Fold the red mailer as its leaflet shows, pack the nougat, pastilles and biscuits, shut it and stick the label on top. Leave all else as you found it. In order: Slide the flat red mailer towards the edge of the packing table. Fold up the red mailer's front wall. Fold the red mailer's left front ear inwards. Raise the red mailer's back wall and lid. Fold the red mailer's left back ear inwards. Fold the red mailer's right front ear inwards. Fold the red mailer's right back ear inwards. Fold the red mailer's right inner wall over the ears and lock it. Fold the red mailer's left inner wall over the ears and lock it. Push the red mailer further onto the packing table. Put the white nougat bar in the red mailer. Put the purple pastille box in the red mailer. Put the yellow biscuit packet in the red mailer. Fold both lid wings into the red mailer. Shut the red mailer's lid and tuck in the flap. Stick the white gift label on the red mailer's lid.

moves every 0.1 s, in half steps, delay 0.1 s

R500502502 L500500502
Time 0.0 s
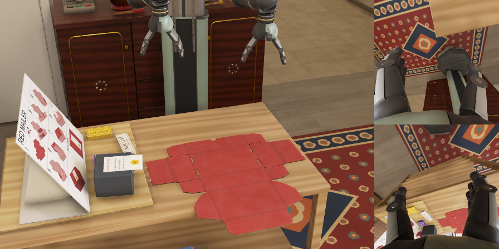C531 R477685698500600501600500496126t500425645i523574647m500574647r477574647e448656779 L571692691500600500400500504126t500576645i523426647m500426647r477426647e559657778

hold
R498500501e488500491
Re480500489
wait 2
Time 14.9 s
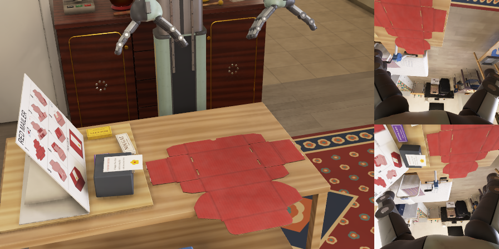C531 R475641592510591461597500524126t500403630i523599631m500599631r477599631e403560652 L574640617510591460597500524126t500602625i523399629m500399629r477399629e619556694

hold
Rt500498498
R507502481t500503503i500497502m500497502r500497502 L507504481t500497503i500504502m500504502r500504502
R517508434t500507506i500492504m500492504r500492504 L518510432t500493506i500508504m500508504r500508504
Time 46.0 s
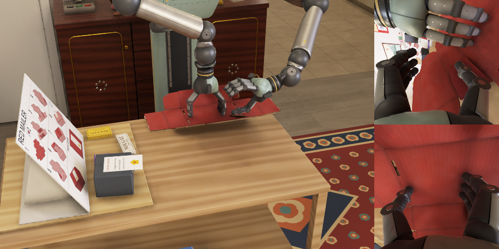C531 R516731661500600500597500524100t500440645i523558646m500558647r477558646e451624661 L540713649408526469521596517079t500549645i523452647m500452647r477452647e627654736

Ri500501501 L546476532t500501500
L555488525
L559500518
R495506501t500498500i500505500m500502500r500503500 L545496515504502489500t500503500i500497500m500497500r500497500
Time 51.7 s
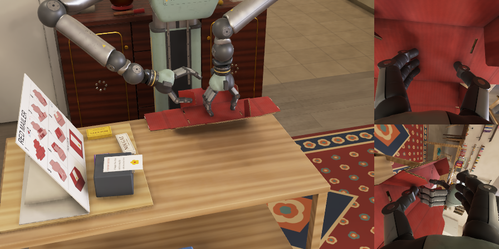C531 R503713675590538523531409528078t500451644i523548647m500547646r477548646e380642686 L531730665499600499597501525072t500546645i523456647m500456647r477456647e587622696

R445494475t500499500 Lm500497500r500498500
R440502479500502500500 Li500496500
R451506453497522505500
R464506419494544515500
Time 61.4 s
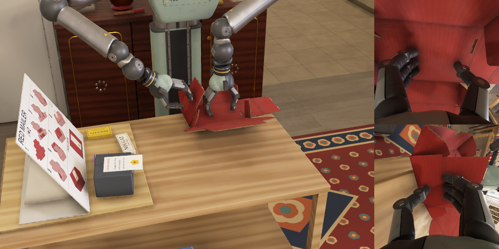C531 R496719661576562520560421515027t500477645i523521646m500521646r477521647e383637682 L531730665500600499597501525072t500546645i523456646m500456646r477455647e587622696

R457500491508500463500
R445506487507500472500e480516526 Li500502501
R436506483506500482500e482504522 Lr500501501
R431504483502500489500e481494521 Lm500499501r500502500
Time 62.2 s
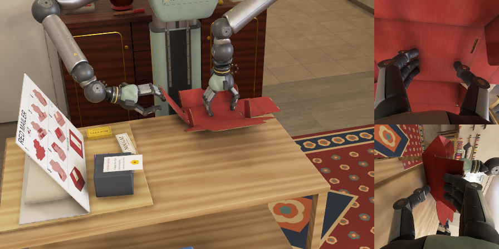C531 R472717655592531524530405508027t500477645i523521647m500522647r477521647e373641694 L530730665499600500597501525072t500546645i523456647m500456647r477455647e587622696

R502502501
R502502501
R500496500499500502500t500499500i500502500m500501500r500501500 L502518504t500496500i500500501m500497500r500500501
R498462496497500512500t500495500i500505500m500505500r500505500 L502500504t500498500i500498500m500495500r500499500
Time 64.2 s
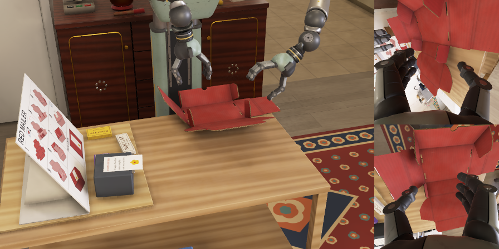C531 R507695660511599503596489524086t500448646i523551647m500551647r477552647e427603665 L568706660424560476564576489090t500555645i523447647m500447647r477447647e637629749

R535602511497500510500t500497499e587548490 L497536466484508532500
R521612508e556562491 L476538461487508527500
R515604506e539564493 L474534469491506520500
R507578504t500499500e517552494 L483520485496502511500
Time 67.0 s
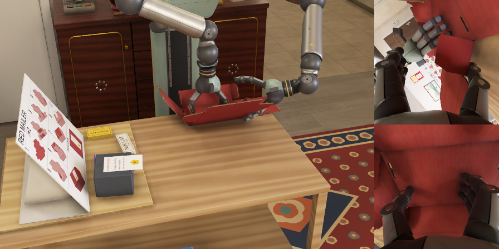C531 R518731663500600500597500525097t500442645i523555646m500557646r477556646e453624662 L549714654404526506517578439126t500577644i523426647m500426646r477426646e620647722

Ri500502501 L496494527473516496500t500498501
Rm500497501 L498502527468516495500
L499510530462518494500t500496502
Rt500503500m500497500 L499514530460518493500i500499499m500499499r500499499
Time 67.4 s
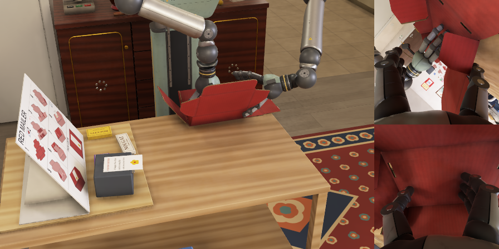C531 R518731663500600500597500525097t500442645i523555647m500557647r477556647e453624662 L549713660406531510512562422126t500579643i523425646m500424646r477425646e622640723

L501514526465518493500t500500499i500495497m500495497r500495497
Rr500501499 L499514525469516494500t500504496i500492495m500492495r500492495
Rt500503501i500502500 L497514526474514494500t500509493i500489493m500490493r500489493e504482505
L495514525480512495500t500512491i500489492m500489492r500489492e504488505
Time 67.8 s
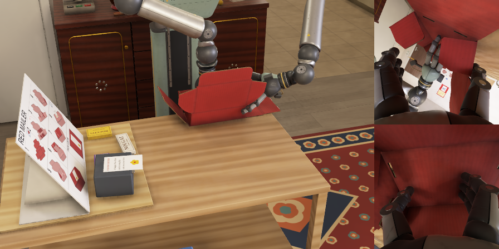C531 R518731663501600500597499525095t500442645i523556647m500555647r477556647e452624662 L549716666409539513504539408126t500581641i523419642m500419642r477419642e622633722

L495514525481512496500t500513490i500488492m500488492r500488492e504494505
L495516525480512495500t500514488i500487492m500487492r500488492e504490509
Rm500499500r500499500 L494516526480510495500t500514487i500487492m500487492r500487492e508492507
L494518526481510496500t500510490e508498507
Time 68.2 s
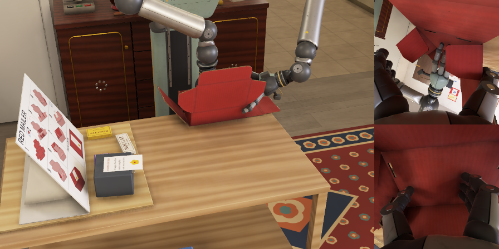C531 R518731663500600500597500525095t500442645i523556647m500555646r477557646e452624662 L549719671411544514496523403126t500597628i523404633m500404633r477405633e624632724

L497520521480510495500t500507493e507500508
L497524517475508495500t500507493e508502514
L496530511468502495500e518516529
Rm500500501 L486532508468490495500t500507494e527528546
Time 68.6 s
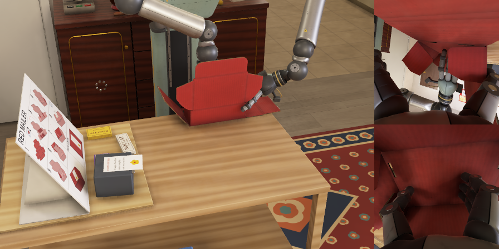C531 R518731663500600500597500525095t500442645i523556646m500555646r477556646e453624662 L549723675413549510491506401126t500600625i523398629m500398629r477397628e626632727

L474524505477474496500t500507494e533540563
L471512502489468498500e528540560
L481502496500474500500e516524537
L491494488507482504500
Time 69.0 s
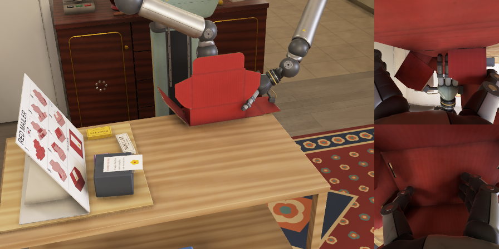C531 R518731663500600500597500525095t500442645i523556647m500555647r477556646e452624662 L545727675415551488509491401126t500603624i523398629m500398629r477397628e632639739

L497490482509486505500
L497490482509488505500
L496490484507488504500
L496492486505490503500
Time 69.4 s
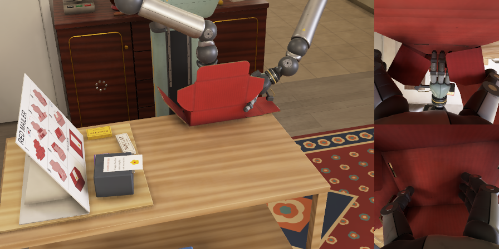C531 R518731663500600500597500525095t500442645i523556647m500555647r477556646e452624662 L544724672415549482519498402126t500602625i523398629m500398629r477397628e633641741

Rm500501500 L499496495503494502500
Lt500502498i500503502r500504503
Lt500501499i500506503r500506504
L497502498i500505503
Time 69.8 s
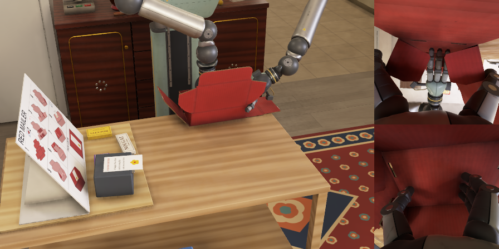C531 R518731663500600500597500525095t500442645i523556647m500556647r477556646e452624662 L544723670415548480523500403126t500602625i523400630m500397628r477399630e633641742

Li500506503r500505503
Li500506504r500505503
Lr500505503
Li500505503r500506503
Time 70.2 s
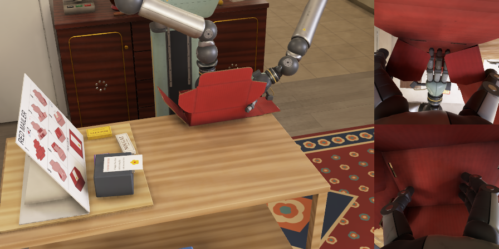C531 R518731663500600500597500525095t500442645i523556647m500556647r477556646e453624662 L544723670415548480523501403126t500603625i523408635m500397628r477403632e633641742

Li500504502
Li500506504r500505503
Li500504503r500506504
Li500499499
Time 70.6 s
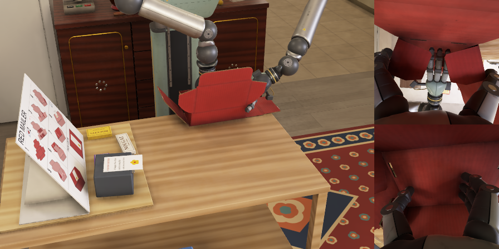C531 R518731663500600500597500525095t500442645i523556647m500556647r477556646e453624662 L544723670414548481523501403126t500603625i523412638m500397628r477406634e633641742

Rm500502500
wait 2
Li500498499
Lr500501501
Lt500495504i500501501m500503502r500503502
Lt500489508i500506503m500506505r500507504
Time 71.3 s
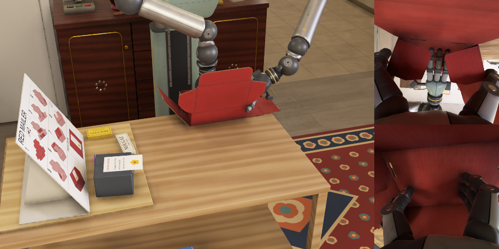C531 R518731663500600500597500525095t500442645i523556647m500556647r477556646e453624662 L544723670414548480523501403126t500603625i523410636m500397628r477405633e633641742

Lt500483512i500510505m500509507r500512507
hold
Lt500487509i500509505m500507505r500513507
Li500509505m500507504r500511506
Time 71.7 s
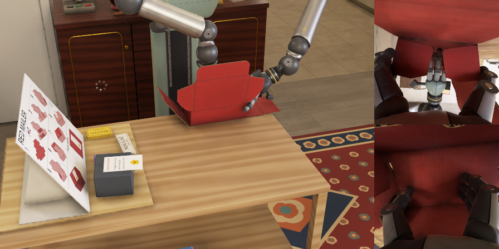C531 R518731663500600500597500525095t500443645i523556647m500556647r477556646e452624662 L544723670415548480523501403126t500591633i523417639m500405635r477411637e633641742

Lt500491505i500509505m500507503r500509505
Lt500492505i500509505m500506503
L495504501t500490506i500511505m500506502r500507503
Ri500501501 Li500512505m500505502r500506503
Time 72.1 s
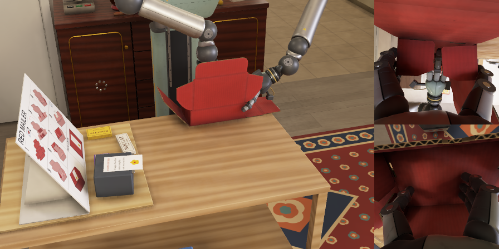C531 R518731663500600500597500525095t500442645i523556647m500556647r477556646e452624662 L544723670415548480524500403126t500586636i523421643m500413639r477419641e633641742

Lt500491505i500513505m500505502r500505503
Lt500488506i500516506m500507503r500507504
Rm500502501 Lt500488506i500517506m500508504r500512505
Li500517507m500507504r500512506
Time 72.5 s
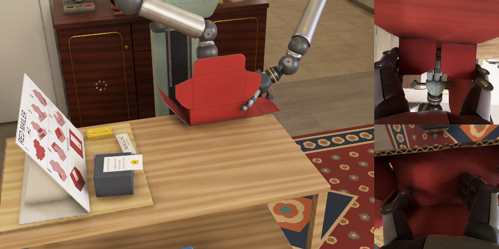C531 R518731663500600500597500525097t500442645i523556647m500557647r477556646e452624662 L545723670415548480524500403126t500581640i523424645m500421642r477425644e633641742

Rm500501500 Lt500487506i500520506m500508504r500516506
Lt500488506m500507504
Ri500501500 Lm500506503r500516505
R496512502t500499501i500504500m500504500r500503501 Lt500493503i500511503m500503501r500509503
R496492502i500505500m500503500 Lt500497501i500501501m500500499r500501501
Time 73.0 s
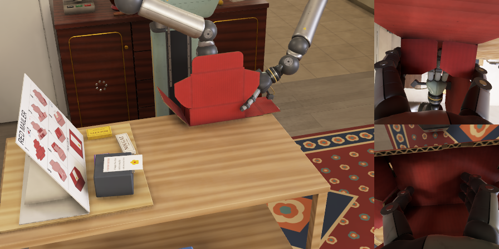C531 R518731663500600500597500525098t500442645i523556647m500558647r477556646e452624662 L545723671415548480523501403126t500581641i523427646m500426645r477428647e633641742

R495466501t500504500i500498500m500498500r500496500 Lt500499500i500499500m500499499r500499500
R490436501t500504500i500496500r500495500 Lt500499500i500499500r500499500
R485420503t500506500i500494500m500494500r500494500 Lt500500499m500499500
R478416501500498496500t500507500i500493500m500492500r500495500 Li500500501r500501500
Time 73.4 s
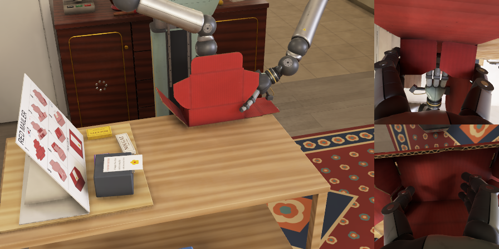C531 R517724662500600500597500525096t500444645i523556647m500558647r477555647e450619662 L544723670415548480523501403126t500582640i523424645m500424644r477424646e633641742

R470414499501498494500t500508500i500491500m500490500r500495500e445444507
R461414496502498489500i500496500m500496500r500495500e428444512
R449418496503496483500t500506500i500495500m500496500r500493500 Li500501500
R430430496501494470500t500506500i500494500m500494500r500491500 Lr500501501
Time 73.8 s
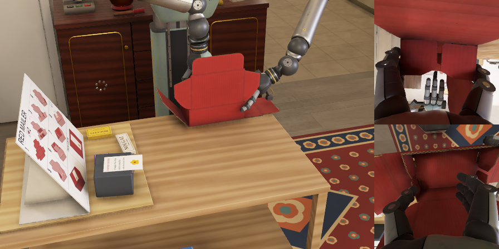C531 R511705662505600500596495526080t500451646i523548647m500549647r477549647e437608663 L544723670415548480523500403126t500583638i523423646m500423644r477424645e633641742

R415450495501492459500t500506499i500490500m500491500r500495500e316508546 Lt500507497i500504501m500508503r500499500
R412468493501490454500t500506499i500495500m500496500r500495500e308528567 Lt500504499i500505502m500510504r500502501
R414480492501490454500i500495500m500495500r500496500e326544584 Lt500499501i500506502r500504501
R414488492502490453500t500501500m500496500r500496500e339560601 Lt500495503i500504502m500505502
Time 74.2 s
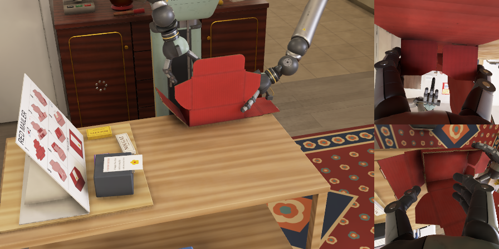C531 R495692660532595502590469531067t500457645i523540647m500542647r477542647e400608673 L544723670415548480523501403126t500588636i523425646m500427645r477423645e633641742

R412494493502490448500t500501500i500499500m500499500r500499500e357570618 Lt500496503i500503501r500502501
R407498492500490444500t500506500i500497500m500498500r500497500e376570629 Lt500498502i500501500m500503501
R408516495497490438500t500501500i500499500m500500499r500499500 Lt500499501m500502501
R411538497495490432500m500499500 Lt500499500i500500499r500499500
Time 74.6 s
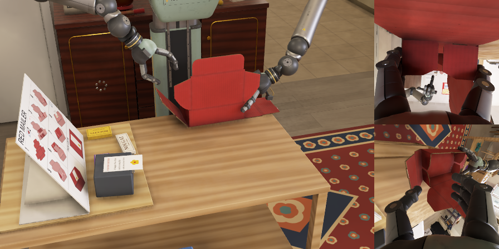C531 R477690659565575507569437537062t500460645i523538647m500539647r477539647e368623698 L544723670415548480523501403126t500588637i523427647m500428646r477426646e633641742

R427558502495492441500t500499500m500499500 Lt500500499
R455568506496494456500
R483576513498496471500 Lt500501500i500501501m500504501
R503576518498498483500 Li500500501m500503501
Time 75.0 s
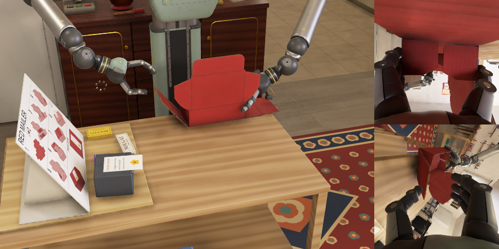C531 R463699659590541510534416542060t500461645i523537647m500538647r477538647e360632713 L543723670415548480523500403126t500589635i523427646m500427646r477425646e633641742

R509550517
R505520507 Lt500499501i500502501
R501504503
hold
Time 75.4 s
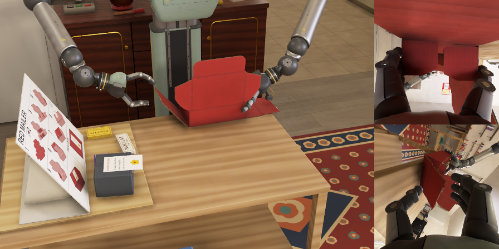C531 R463710662593534511526414543060t500461645i523537647m500538647r477538647e362635709 L544723670415548480523501403126t500592635i523426646m500427646r477425646e633641742

hold
Lt500498501i500501500
hold
L502502504
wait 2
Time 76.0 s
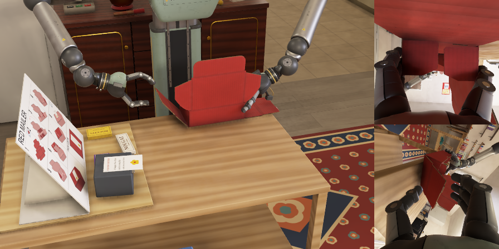C531 R463710662593534511527414543060t500461645i523537647m500538647r477538647e362635709 L544723670415548480523501403126t500592635i523427646m500428646r477425646e633641742

hold
R512498503492498498500t500503500i500497500m500497500r500497500
R524494502484494495500t500505500i500495500m500495500r500495500
R529492503481492493500i500495500m500495500r500495500
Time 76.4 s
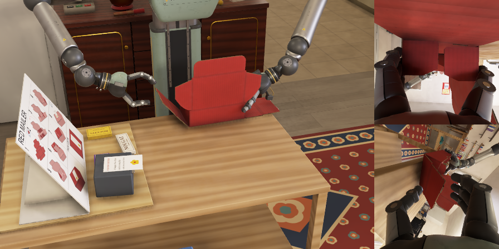C531 R465709662594534511525415546058t500462645i523536647m500537647r477537647e362635709 L544723670415548480523500403126t500592634i523427646m500428646r477425646e633641742

R529492503481492493500t500506500i500494500m500494500r500494500
R529490505482492492500t500508500i500492500m500492500r500492500
R531486506481492489500t500510500i500490500m500490500r500490500
R533482507482490487500t500505500i500494500m500495500r500495500e509496480
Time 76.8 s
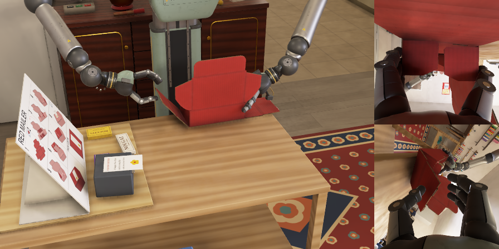C531 R471707662595530512517421559043t500469645i523528647m500529647r477529647e364636706 L544723670415548480523501403126t500592634i523427646m500428646r477425646e633641742

R536480509482490487500t500505500i500495500m500495500r500495500
R542480511487492486500t500501500i500499500m500499500r500499500
R549482515497492485500t500507498i500496499m500496499r500496499
R553484517506492485500t500512496i500493498m500493498r500494498
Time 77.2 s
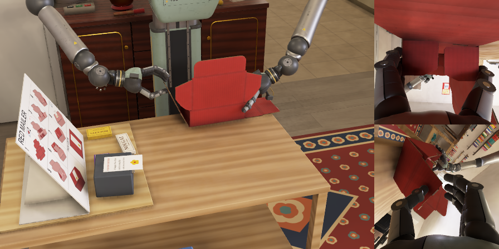C531 R480702664596521516505427568033t500473645i523523647m500524647r477524647e366636702 L544723670415548480523501403126t500592634i523427646m500428646r477425646e633642742

R554488515514494487500t500512496i500493498r500494498
R554494511527498493500t500510497i500494498m500494499r500494499
R549500508539500500500t500495503i500504501m500503501r500502501
R537504503546502508500t500491505r500504502
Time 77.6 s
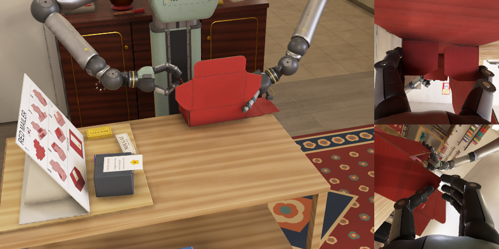C531 R492700667597511522497417556014t500485641i523516645m500517645r477517645e372641694 L544724670415548480523500403126t500592634i523427646m500428646r477425646e633642742

R530508501549504515500t500489504 L499502502
R518514497549504519500t500491503
R508518493544504523500t500492502
R494526490535504527500t500493502
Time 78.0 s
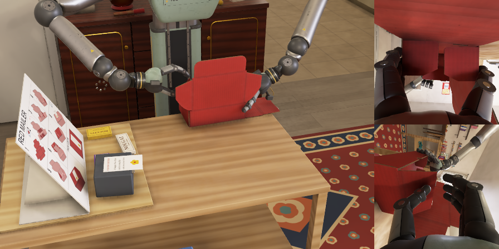C531 R497702666596515524509403522026t500478645i523521646m500521646r477521647e375643691 L544724670415548480523500403126t500592634i523427646m500428646r477425646e633642742

R483532485523504527500e505482491
R481538484512502523500t500494501e510484487
R486540485501500522500
R494542487494500522500
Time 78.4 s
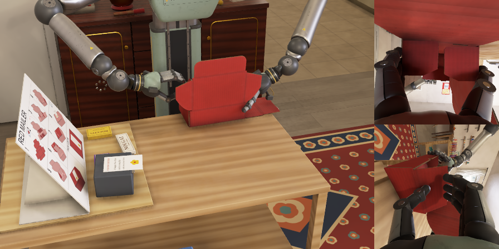C531 R493708663593529525528404507026t500478645i523521646m500521646r477521647e377640689 L544724670415548480523501403126t500592634i523427646m500428646r477425646e633641742

R503540490492500525500t500492502
R508540491491502536500t500488503
R515530495487500546500t500499500
R517526498484500551500t500504499i500498500e541454457
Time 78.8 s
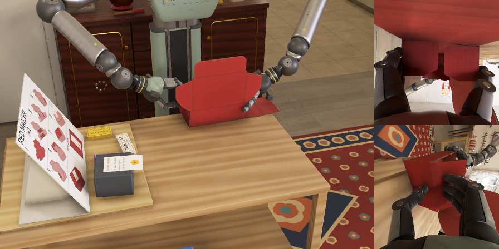C531 R494716660584550522549413512032t500472646i523523647m500522646r477523647e380638685 L544724670415548480523501403126t500592634i523427646m500428646r477425646e633642742

R514522499485500549500
R508514498491500532500i500497500r500498499
R503510499496500514500m500498500
Ri500496500m500498501r500497500
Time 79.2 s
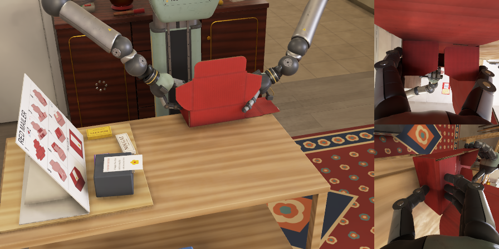C531 R495719659567572518570431518030t500476645i523523647m500523646r477523647e387630678 L544724670415548480523501403126t500592634i523427646m500428646r477425646e633642742

Rm500497501r500497500
R500510500499500497500r500496500
R497508501504500481500i500495500
R492508498508500466500m500497500
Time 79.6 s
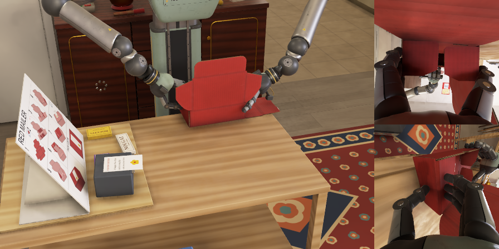C531 R496719659568571518568429518029t500476645i523523647m500522647r477522647e387630678 L544724670415548480523501403126t500592634i523427646m500428646r477425646e633642742

R486506496511500458500i500496499m500497499
R486504496510500455500t500501500i500495499m500496499r500496499
R488502497510498455500
R489504498509498457500i500495499m500496499
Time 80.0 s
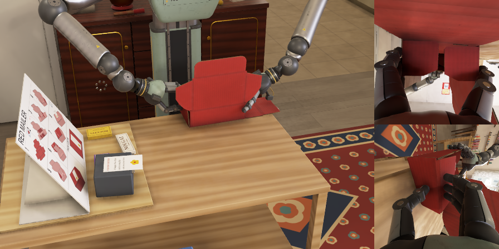C531 R494719659586545524543411511029t500475645i523522647m500522647r477522647e382639683 L544724670415548480523501403126t500592634i523427646m500428646r477425646e633642742

R491512499504500473500i500496498r500497499
R496520502t500502499m500498499
R499524502
R499526502t500501500r500498499 L503502502498500499500t500499501
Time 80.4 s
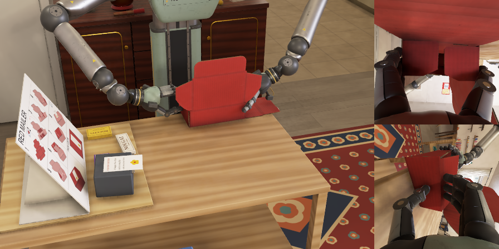C531 R493720658592529525528404508027t500477645i523523647m500522647r477522647e382646685 L544723670415548480523501403126t500592634i523427646m500428646r477425646e633642742

R496522502t500499500 L520500505498498499500m500501500
R496518502i500491498m500493498 L540498511499496497500t500500499i500499500m500499500r500499500
Rm500491497r500492498 L551498516500496496500t500501499r500499499
Ri500488497m500490497r500491498 L547496518500494496500t500502498i500498500m500499500r500499499
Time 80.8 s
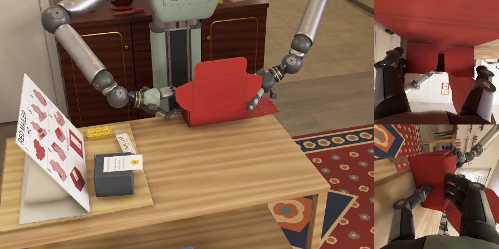C531 R493722658593528525527404508032t500477645i523527647m500526647r477526647e383648685 L550723672416549478525500403126t500592634i523427646m500427646r477424646e635641746

Ri500487497m500489497r500490498 L538492527500492496500t500503498m500498500r500499499e516478544
Ri500486497m500488498 L528488535503490495500t500504496i500494497m500494498r500494496
Ri500486496m500488497r500489497 L514492524t500507494i500488492m500489494r500488492
Ri500486496m500488497 L503498511501498498500t500499501i500504501m500505501r500502501
